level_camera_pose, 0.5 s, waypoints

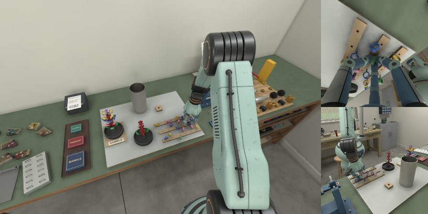R 156 698 533, -13 98 -15, 36 -10 -93, 6, tips 0 -14 147, 6 4 148, -10 6 147. Base. Camera 736, 0 73 68, 100 0 0
R539675383487598485536490407006t500500500i500500500m500500500 B500500500

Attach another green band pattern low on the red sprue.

R539667383487598485536490407000t500508497i493495494m511493494
